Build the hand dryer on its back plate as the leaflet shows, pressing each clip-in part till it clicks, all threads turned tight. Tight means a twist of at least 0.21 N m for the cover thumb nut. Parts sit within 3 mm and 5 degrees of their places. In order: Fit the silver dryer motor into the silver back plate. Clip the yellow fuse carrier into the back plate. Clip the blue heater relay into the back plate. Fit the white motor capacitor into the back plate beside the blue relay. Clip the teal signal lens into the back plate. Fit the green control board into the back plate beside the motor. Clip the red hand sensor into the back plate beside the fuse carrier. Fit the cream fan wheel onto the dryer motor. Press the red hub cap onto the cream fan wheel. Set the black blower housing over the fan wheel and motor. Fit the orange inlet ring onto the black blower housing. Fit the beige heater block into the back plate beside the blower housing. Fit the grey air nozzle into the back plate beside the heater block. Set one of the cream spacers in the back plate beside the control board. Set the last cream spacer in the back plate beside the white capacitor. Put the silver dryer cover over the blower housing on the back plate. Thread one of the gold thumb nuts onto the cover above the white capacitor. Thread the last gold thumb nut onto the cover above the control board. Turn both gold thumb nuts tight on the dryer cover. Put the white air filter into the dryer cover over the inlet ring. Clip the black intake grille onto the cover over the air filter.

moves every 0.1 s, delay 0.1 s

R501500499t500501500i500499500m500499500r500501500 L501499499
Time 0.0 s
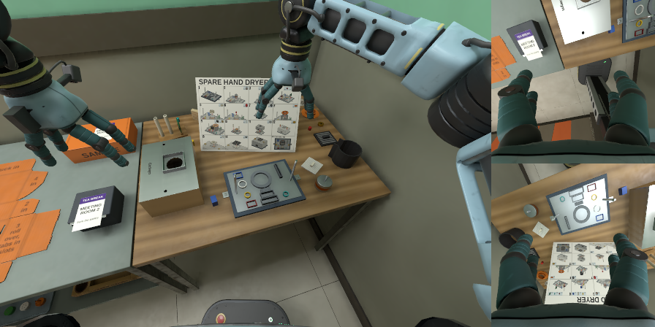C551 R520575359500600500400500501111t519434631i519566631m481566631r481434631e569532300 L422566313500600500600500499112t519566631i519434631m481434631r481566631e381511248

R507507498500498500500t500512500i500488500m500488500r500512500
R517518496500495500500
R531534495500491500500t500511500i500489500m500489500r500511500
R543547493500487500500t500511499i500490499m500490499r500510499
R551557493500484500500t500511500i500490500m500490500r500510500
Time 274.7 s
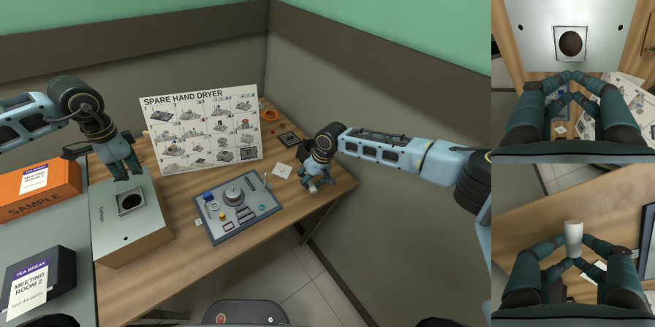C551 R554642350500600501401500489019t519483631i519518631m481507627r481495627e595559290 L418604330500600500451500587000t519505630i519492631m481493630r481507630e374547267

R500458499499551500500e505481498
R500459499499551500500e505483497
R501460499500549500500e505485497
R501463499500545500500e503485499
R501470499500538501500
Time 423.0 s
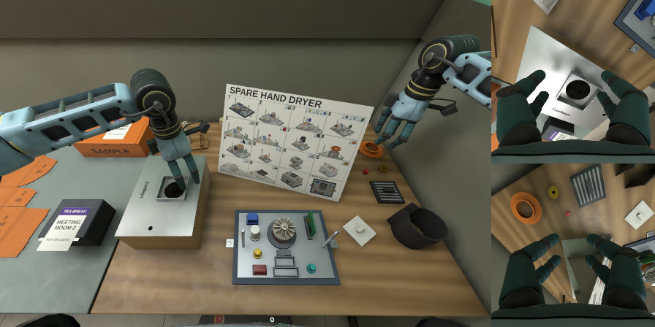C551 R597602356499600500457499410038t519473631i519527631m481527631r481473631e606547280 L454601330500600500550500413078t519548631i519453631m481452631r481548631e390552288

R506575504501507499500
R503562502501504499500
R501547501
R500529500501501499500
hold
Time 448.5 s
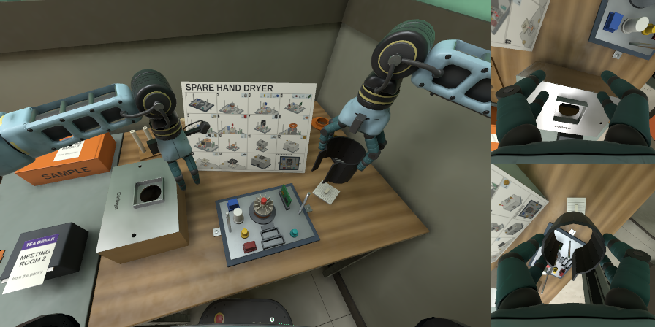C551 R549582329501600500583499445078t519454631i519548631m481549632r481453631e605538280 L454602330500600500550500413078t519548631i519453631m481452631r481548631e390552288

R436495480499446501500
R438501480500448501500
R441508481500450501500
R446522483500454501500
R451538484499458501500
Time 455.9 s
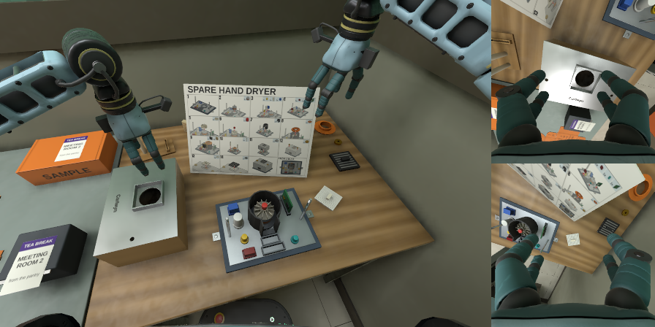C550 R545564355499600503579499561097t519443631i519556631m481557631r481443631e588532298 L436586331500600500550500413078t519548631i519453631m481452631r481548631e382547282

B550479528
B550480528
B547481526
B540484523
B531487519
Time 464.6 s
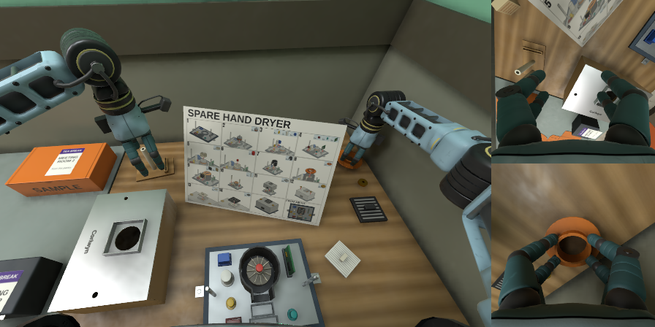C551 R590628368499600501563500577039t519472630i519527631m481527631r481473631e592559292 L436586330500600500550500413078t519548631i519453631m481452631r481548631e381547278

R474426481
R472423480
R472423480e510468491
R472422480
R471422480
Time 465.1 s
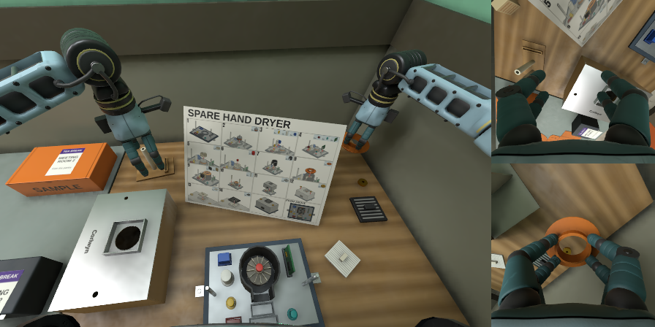C551 R580598361500600501564499577039t519472630i519527631m481527631r481473631e600547286 L436586330500600500550500413078t519548631i519453631m481452631r481548631e381547279

R471423480499501500500
R471426480
R469431479
R462446474499501501500
R453462469499501501500
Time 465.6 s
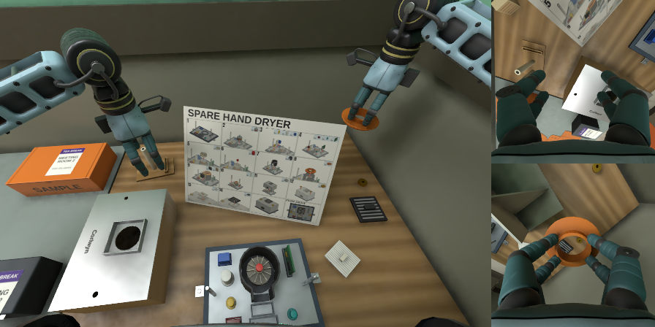C551 R568571354500600501565499576038t519473630i519527631m481526631r481473631e599537286 L436586330500600500550500413078t519548631i519453631m481452631r481548631e381547279

R443479463499502500500
R436489458e493487502
R432496455499502500500e490484503
R430501453e488486505
R430509453499502501500e484490509
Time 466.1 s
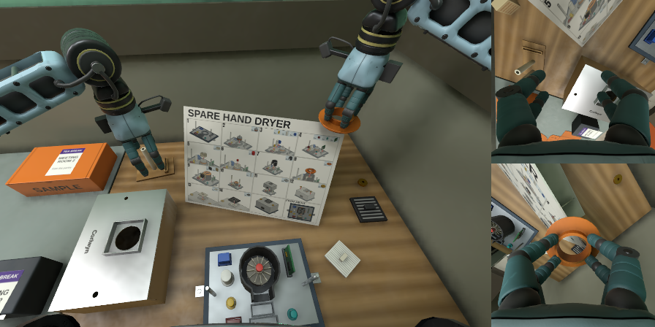C551 R544565338501600501567499575038t519473630i519527631m481526631r481473631e596532287 L436586330500600500550500413078t519548631i519453631m481452631r481548631e381547279

R432518455
R434528456
R436534457499501501500
R436537457499502501500
R436538457
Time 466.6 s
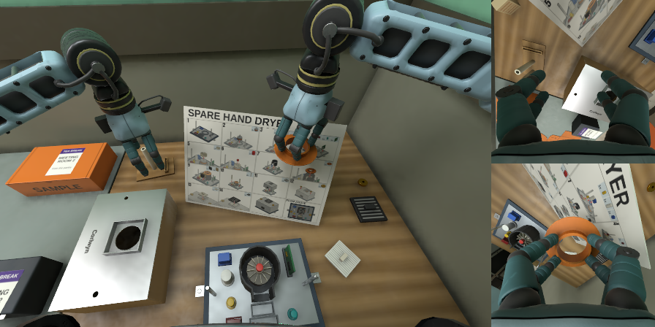C551 R518575322501600501568499573038t519473630i519527631m481526631r481473631e587531293 L436586330500600500550500413078t519548631i519453631m481452631r481548631e381547279

R436538458
R437538458499501501500
R437538458
R437538458500502502500
R437538457500502502500
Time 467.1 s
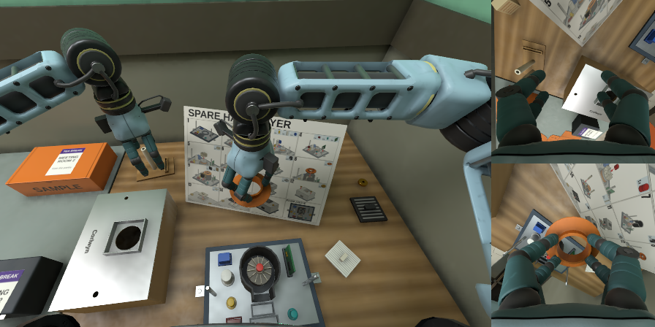C551 R493591306501600500569499572038t519473630i519527631m481526631r481473631e569534301 L436586330500600500550500413078t519548631i519453631m481452631r481548631e382547279

R437538458500502502500
R439537458
R443534461500501501500
R453528467500501501500
R464522475
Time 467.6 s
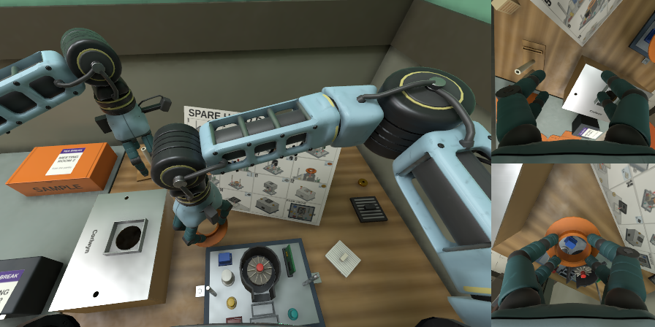C551 R470605291501600500571499570038t519473630i519527631m481526631r481473631e544540303 L436586330500600500550500413078t519548631i519453631m481452631r481548631e382547279

R478513484
hold
hold
hold
R501500499
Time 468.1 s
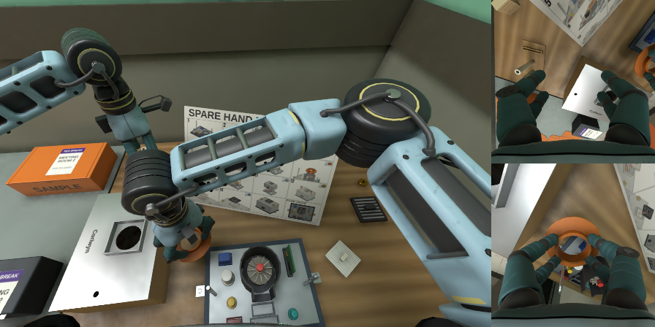C551 R464608287500600500571500570038t519473630i519527631m481526631r481473631e538541302 L436586330500600500550500413078t519548631i519453631m481452631r481548631e382547279

hold
hold
hold
R502500500t499508499i501484496m501485496r501516496
hold
hold
R502500499i501484496m501485496r501515496
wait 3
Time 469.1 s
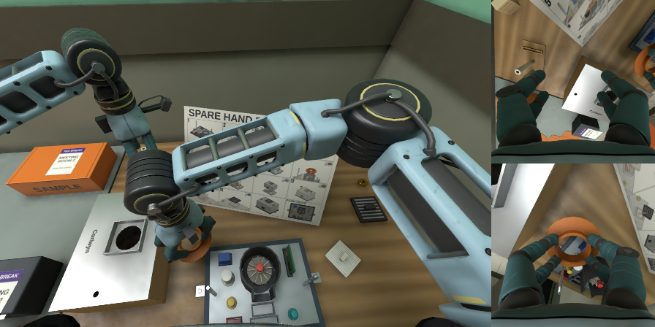C551 R464608288500600500571500570038t519472631i519527631m481526631r481473631e539542302 L436586330500600500550500413078t519548631i519453631m481452631r481548631e382547279

R501497499 L501497499
R501491499e500493500 L501491499e500492500
R501481499e500485500 L501481499e501484501
R501472499i501484496m501485496r501515496e500477500 L501472499e501476501
R501469499i501484496m501485496r501515496e500473500 L501468498e501473501
R501470499i501484496m501485496r501515496e500473500 L501470498e501472501
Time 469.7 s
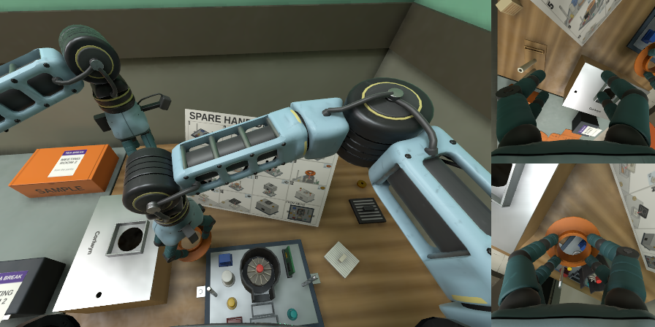C551 R464607288500600500571500570038t519472631i519527631m481526631r481473631e539540302 L436585330500600500550500413078t519548631i519453631m481452631r481548631e382545279

R501473499i501484496m501485496r501515496e500474500 L501472499e500474501
R501475499i501485496m501485496r501515496e500474500 L501475499e500474500
R501480499i501485496m501485496r501515496e499477500 L501480499e500476500
Ri501484495m501485495r501515496
R501494498i501484495m501485495r501515496
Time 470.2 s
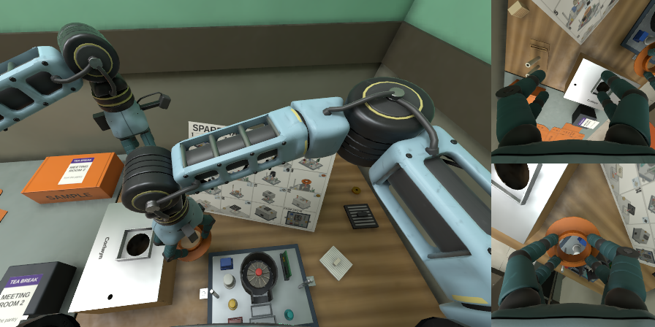C551 R464607288500600500571500570038t519472631i519527631m481526631r481473631e539541302 L436585330500600500550500413078t519548631i519453631m481452631r481548631e382546279

Ri501484496m501485496r501515496 L501498499
Ri501485496m501486496r501516496
Ri501485496m501486496r501516496
Ri501485496m501486496r501516496
Ri501485496m501486496r501516496
Ri501485496m501486496r501516496 B499500496
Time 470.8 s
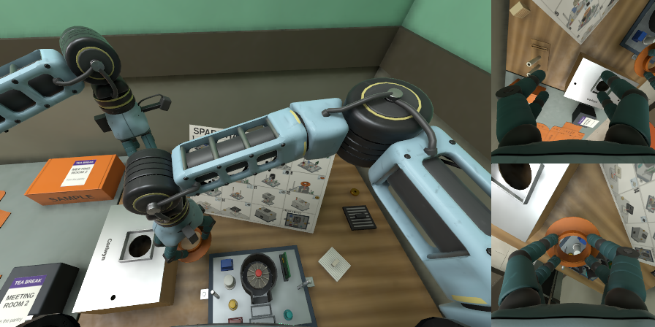C551 R464608287500600500571500570038t519472631i519527631m481526630r481473631e539541302 L436586330500600500550500413078t519548631i519453631m481452631r481548631e382546279

Ri501485496m501486496r501516496 B497501486
Ri501485496m501486496r501516496 B494501473
Ri501485496m501486496r501516496 B492502460
Ri501485496m501486496r501516496 B489502448
Ri501485496m501486496r501516496 B487503438
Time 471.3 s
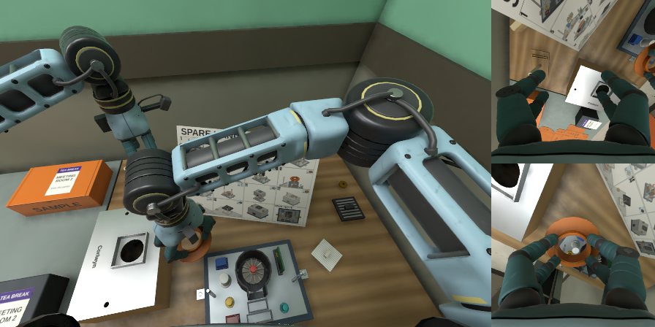C551 R464608287500600500571500570038t519472631i519527631m481526630r481473631e539541302 L436586330500600500550500413078t519548631i519453631m481452631r481548631e382546279

Ri501485496m501486496r501516496 B485503430
Ri501485496m501486496r501516496 B485504424
Ri501485496m501486496r501516496 B484504421
Ri501485496m501486496r502516496 B483504420
Ri502485496m502486496r502516496 B483504420
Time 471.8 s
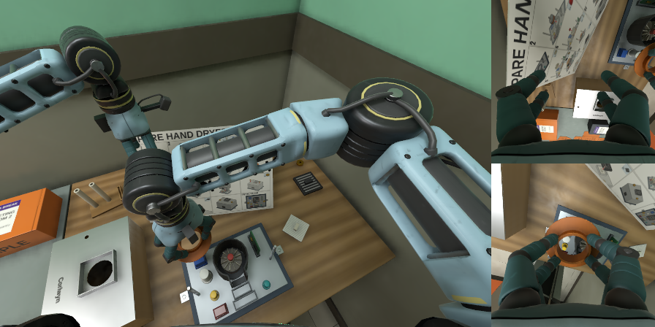C551 R464608287500600500571500570038t519472631i519527631m481526630r481473631e539541302 L436586330500600500550500413078t519548631i519453631m481452631r481548631e382546279

Ri502485496m502486496r502516496 B484504423
Ri502485496m502486496r502516496 B486503429
Ri502485496m502486496r502516496 B487503438
Ri502485496m502486496r502516496 B489502447
Ri502485496m502486496r502516496 B491502458
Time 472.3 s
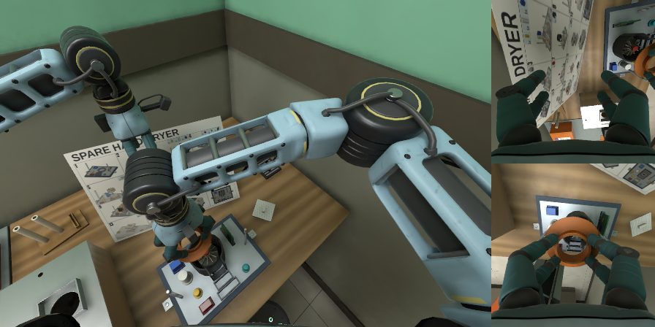C551 R464608288500600500571500570038t519472631i519527631m481526630r481473631e538541302 L436585330500600500550500413078t519548631i519453631m481452631r481548631e382546279

Ri502485496m502486496r502516496 B494501470
Ri502485496m502486496r502516496 B497501484
Ri502485496m502486496r502516496
Ri502485496m502486496r502516496
Ri502485496m502486496r502516496
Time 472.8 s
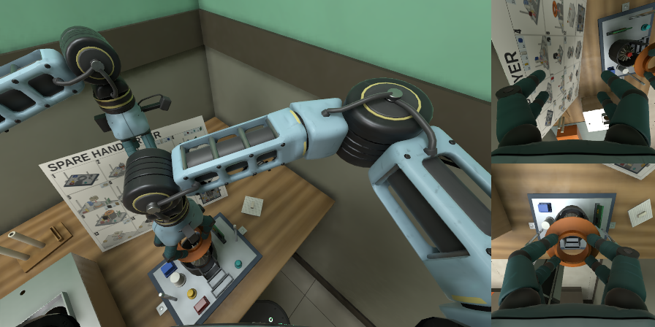C551 R464608288500600500571500570038t519472631i519527631m481526630r481473631e539541302 L436586330500600500550500413078t519548631i519453631m481452631r481548631e382546279

Ri502485496m502486496r502516496
Ri502485496m502486496r502516496
Ri502485496m502486496r502516496
Ri502485496m502486496r502516496
Ri502485496m502486496r502516496
Ri502485496m502486496r502516496
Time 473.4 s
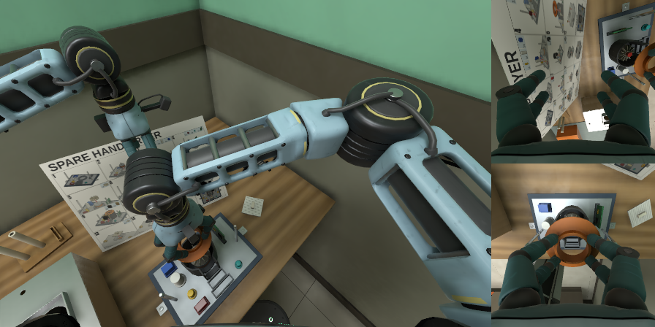C551 R464608288500600500571500570038t519472631i519527631m481526630r481473631e539541302 L436585330500600500550500413078t519548631i519453631m481452631r481548631e382546279

Ri502485496m502486496r502516496
Ri502485496m502486496r502516496
Ri502485496m502486496r502516496
Ri502485496m502486497r502516496
R501501499i502485496m502486497r502516496
R500512499i502485496m502486496r502516496
R500525498i502485496m502486496r502516496
R499539498i502485496m502486496r502516496
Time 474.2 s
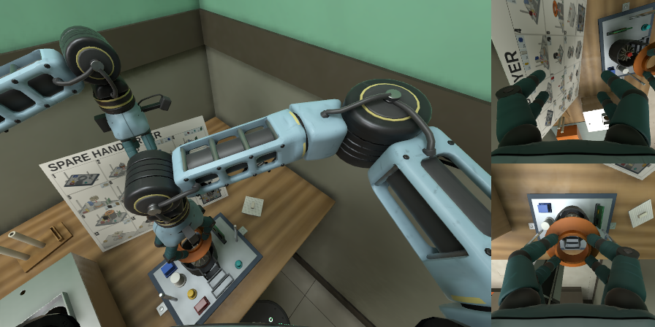C551 R464611287500600500571500570038t519472631i519527631m481526631r481473631e538543302 L436585330500600500550500413078t519548631i519453631m481452631r481548631e382546279

R499546498500501500500i502485496m502486496r502516496
R499544498i502485496m502486496r502516496
R500535498i502485496m502486496r502516496
R501522498i502485496m502486496r502516496
Ri502485496m502486496r502516496
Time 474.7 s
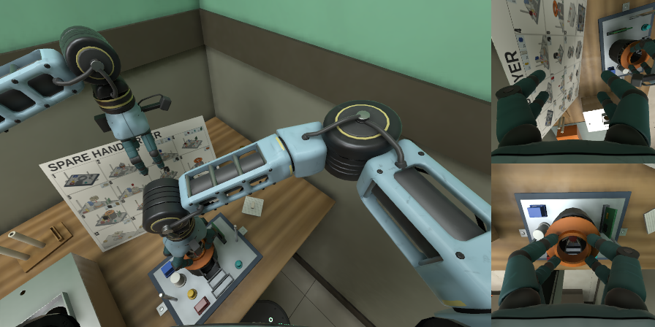C551 R463626287500600500572500570038t519472631i519527631m481526631r481473631e535550302 L436585330500600500550500413078t519548631i519453631m481452631r481548631e382546279

Ri502485496m502486496r502516496
Ri502485496m502486496r502516496
Ri502485496m502486496r502516496
Ri502485496m502486496r502516496
R500499500502500501500i502485496m502486496r502516496
R500499501505500502500i502485496m502486496r502516496
R499500501506500502500i502485496m502486496r502516496
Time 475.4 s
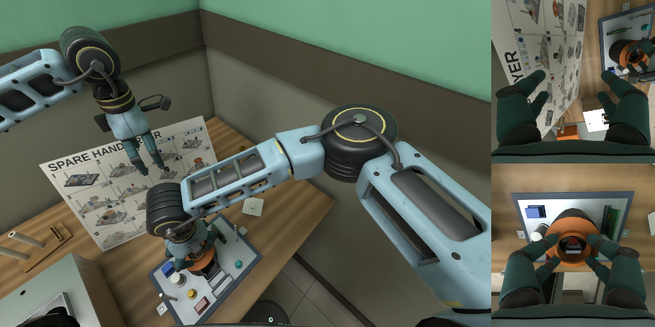C551 R463627287500600501572500570038t519472631i519527631m481526631r481473631e535550302 L436585330500600500550500413078t519548631i519453631m481452631r481548631e382546279

R500502500505500502500i502485496m502486496r502516496
R501503499i502485496m502486496r502516496
R502503498i502485496m502486496r502516496
R502502498499500500500i502485496m502486496r502516496
R502502498497500499500i502485496m502486496r502516496
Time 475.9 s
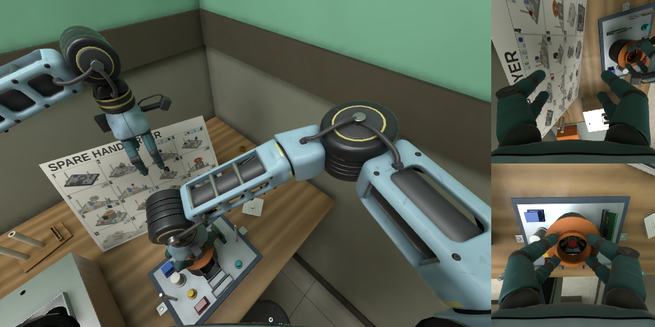C551 R463628288498600506572498570038t519472631i519527631m481526631r481473631e535550302 L436585330500600500550500413078t519548631i519453631m481452631r481548631e382546279

R501503499496500498500i502485496m502486496r502516496
R500504500496500498500i502485496m502486496r502516496
R500504500497500498500i502485496m502486496r502516496
R500503500498500499500i502485496m502486496r502516496
Ri502485496m502486496r502516496
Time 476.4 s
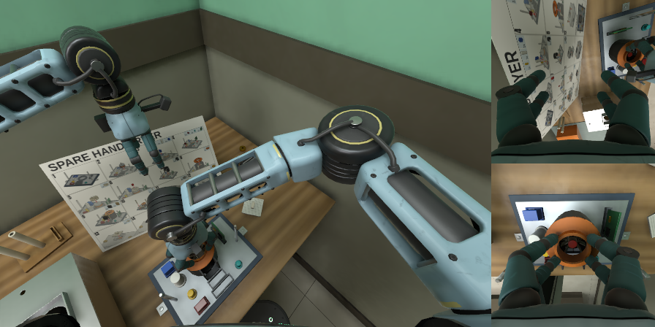C551 R463630288500600501572499570038t519472631i519527631m481526631r481473631e534551302 L436585330500600500550500413078t519548631i519453631m481452631r481548631e382546279

Ri502485496m502486496r502516496
Ri502485496m502486496r502516496
Ri502485496m502486496r502516496
Rt499506498i502489497m502490497r502512497 L498499499500499500500t500496500i500505500m500505500r500496500
Rt500502499i501496499m501496499r501504499 L486497499500495500500
Rt500499500i500501500m500501500r500499500 L470494499500489500500t500496500m500505500
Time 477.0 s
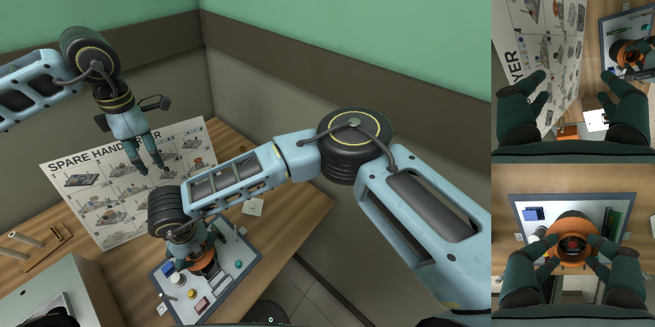C551 R463630288500600500572500570039t519472630i519527631m481527631r481472631e534552302 L435585330500600500551500414073t519545631i519456631m481455631r481545631e381546278

R501499499t500497500i500503500m500503500r500497500 L450491499500482500500t500500499i500501500m500501500r500501500
Rt500495500i500505500m500505500r500495500 L434490500500476500500t500488500i500518499m500518499r500482499
Rt500491500i500509500m500510500r500491500 L425492500500473500500t500498500i500501500m500502500r500497500
R501497500 L421494500500471501500t500485499i500521497m500522497r500478497
R505487501t499496500m500506500r500495500 L420497499500471501500t500504500i500493500m500493500r500505500
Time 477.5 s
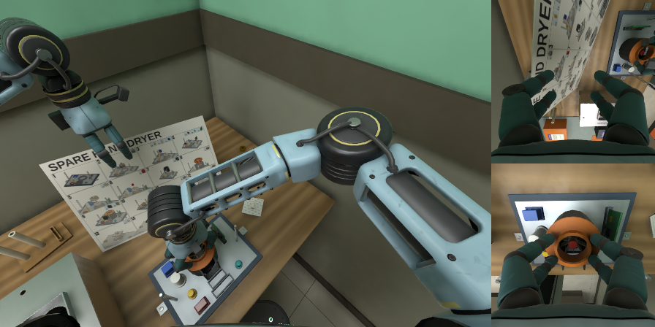C551 R463630288500600500572500570055t519463631i519535631m481535631r481464631e535552302 L410582331501600500574499433055t519537631i519466631m481466631r481535631e374547266

R511476504i500502500 L419498499500470501500
R525468510 L419499499500470501500
R539467517 L419499499500470501500m500494500r500506500
R554473523 L419499499500471501500
R563481528 L421500500500471501500
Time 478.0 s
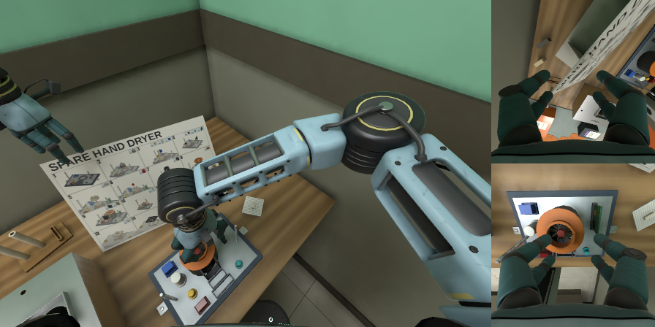C551 R473619293500600501572500570058t518462630i519537631m481537631r481463631e547545304 L378582331501600500595499468066t519541631i519459631m481459631r481541631e371548258

R569489530 L427504499500473502500
R571495531 L437511499500477502500
R572498531 L452527499500483502500
R572500531 L466544499500488502500
R569501530 L479560499501492502500
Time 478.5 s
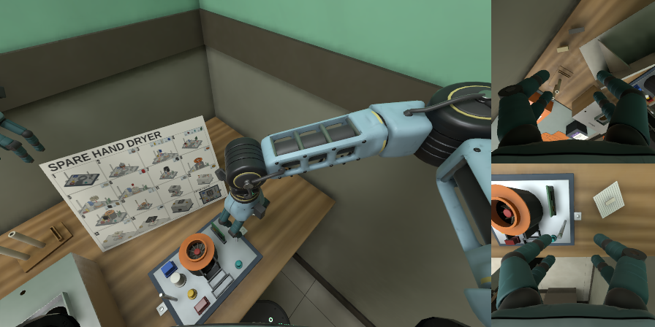C551 R500616305499600501572500570058t518462630i519537631m481537631r481463631e575543301 L354589332501600499600499498067t519541631i519459631m481459631r481541631e371549259

R564501528 L487571499501495501500e499510497
R553501523 L492578499501496501500
R541501517 L493581499
R525501510 L494579499501497501500
L494574499
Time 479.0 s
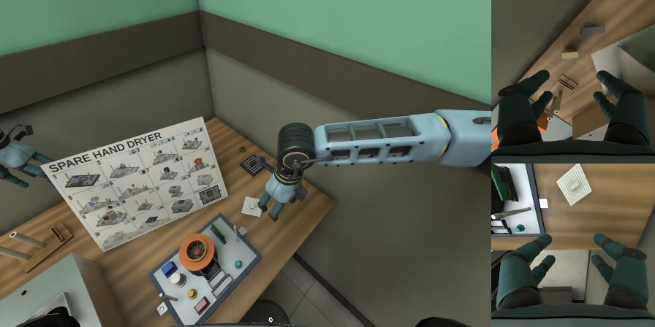C551 R519618314500600500572500570058t518462630i519537631m481537631r481463631e591543294 L348620332500600499600500504067t519541631i519459631m481459631r481541631e371555259

L496561499501498500500
R502500499 L497546499
L499528499
hold
hold
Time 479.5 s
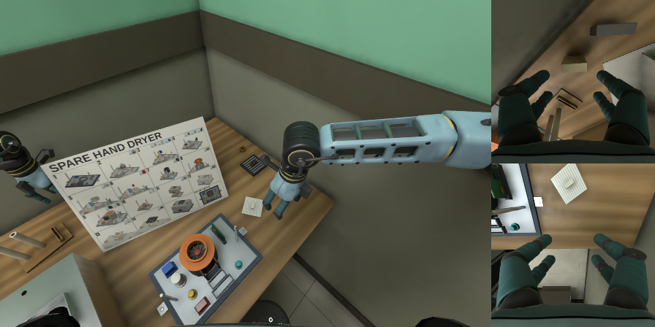C551 R521618314500600500572499570058t518462630i519537631m481537631r481463631e592543293 L347638332501600500600499506067t519541631i519459631m481459631r481541631e373560263

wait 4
L502498499
hold
L502498499
hold
hold
L503507500500495501500
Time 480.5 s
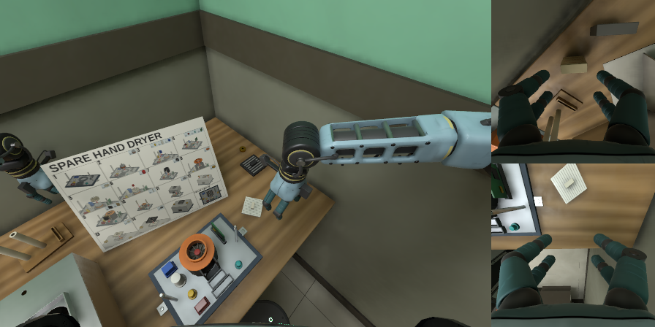C551 R520618315500600500572499570058t518462630i519537631m481537631r481463631e592543293 L347638332500600500600500505067t519541631i519459631m481459631r481541631e373560263

L505515501500492501500
L505521501500492501500
L503520500
L502514500
L501507499
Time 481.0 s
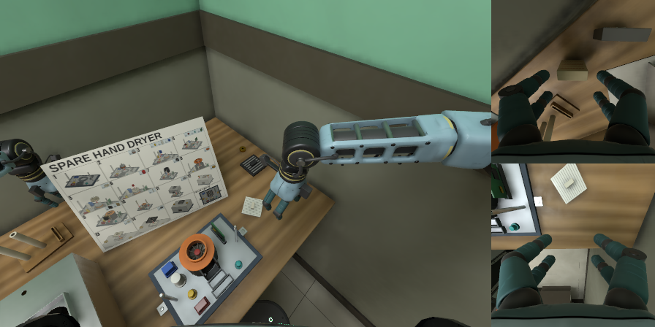C551 R520618314500600500572499570058t518462630i519537631m481537631r481463631e592543293 L348645332500600500599500513067t519541631i519459631m481459631r481541631e375563265

hold
hold
hold
Lt500488500i500512500m500512500r500488500
hold
Lt500488500i500512500m500512500r500489500
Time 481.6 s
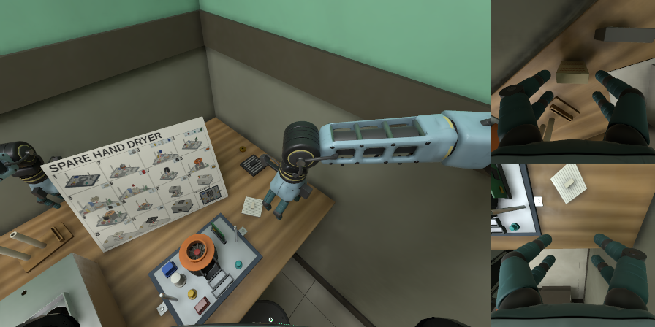C551 R520618315500600500572499570058t518462630i519537631m481537631r481463631e592543293 L348645332500600500599500513051t519533631i519466631m481466631r481534631e375563265

Lt500488500i500512500m500512500r500488500
Lt500488500i500512500m500512500r500488500
Lt500500499i500500499m500512500r500487500
Lt500491497i500515496m500511497r500489497
Lt500474489i500541481m500532483r500468483
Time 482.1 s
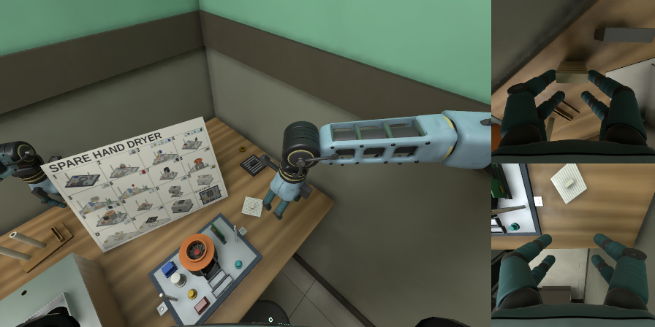C551 R520618315500600500572499570058t518462630i519537631m481537631r481463631e591543293 L348645332500600500599500513040t519527631i519471632m481482631r481518631e375563265

Lt500460478i500556461m500545463r500455463
Lt500457474i500558453m500540461r500459461
Lt500457473i500559450m500535466r500465466
Lt500458474m500534468
Li500559451
Lt500458475
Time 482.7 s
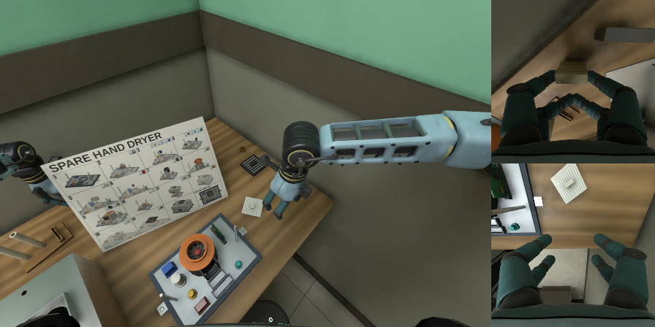C551 R521618314500600500572499570058t518462630i519537631m481537631r481463631e592543293 L348645332500600500599500513036t519524630i519472631m481496624r481505625e375563265

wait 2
L503484498
L504467498500499499500
L507446497
L510432495
L512423495500498500500
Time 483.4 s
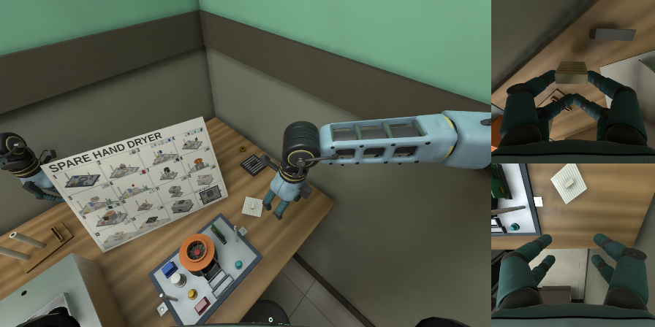C551 R521618314500600500572499570058t518462630i519537631m481537631r481463631e592543293 L350632332500600500599500514036t519524630i519472631m481496624r481505625e372558260

L513420494
L513419495500498500500
L513419494499498500500
L516419493499498500500
L520421492499497500500
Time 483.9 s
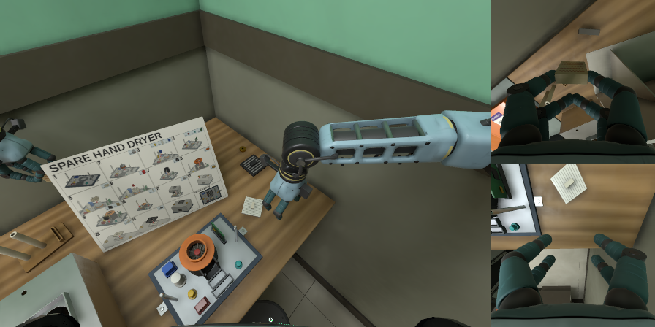C551 R521618315500600500572499570058t518462630i519537631m481537631r481463631e592543293 L354601330500600501599500517036t519524630i519472631m481496624r481505625e370551255

L528425489499496500500
L536431487499495500500
L546445483499494499500
L554462481500493499500
L563482478500491499500
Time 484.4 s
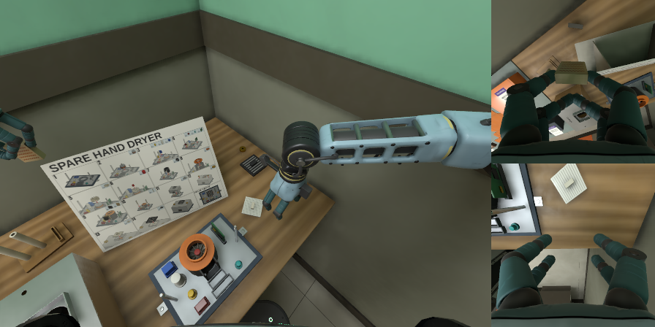C551 R520618315500600500572499570058t518462630i519537631m481537631r481463631e592543293 L368576325500600501597500523036t519524630i519472631m481496624r481505625e369548253

L570497476499490500500
L574511474499490499500
L575519474499490499500
L575524474499490499500
L575526473499490499500
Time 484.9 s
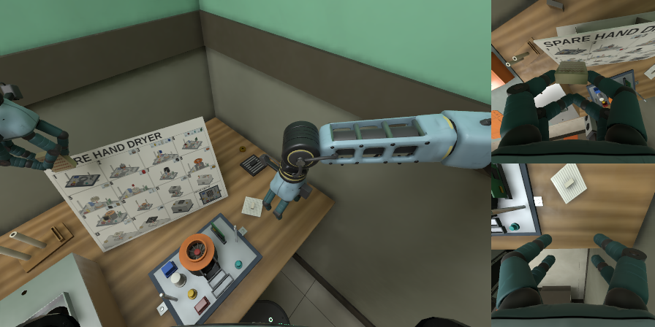C551 R520618315500600500572499570058t518462630i519537631m481537631r481463631e591543293 L396579316499600501593501536036t519524630i519472631m481496624r481505625e368548249

L575527473499490498500
Re499500500 L575527473499490498500e504501517
L575527474499490498500
L575527474500490499500
L575527474500490499500
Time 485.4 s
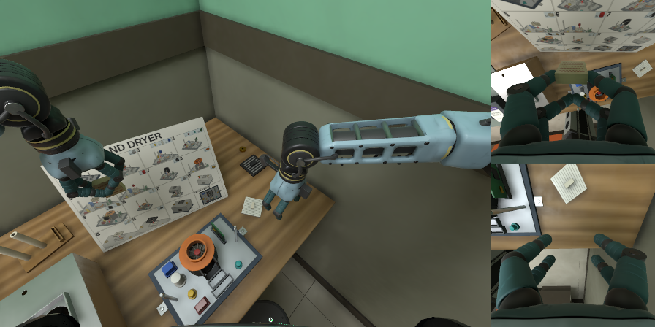C551 R520618315500600500572499570058t518462630i519537631m481537631r481463631e591544293 L425590307499600500587501548036t519524630i519472631m481496624r481505625e370550256

L574527473500490499500
L574527473499490499500e526510556
L574527473499489499500t500458476i500559450e535511561
L575526474500489499500
L574526474500490499500
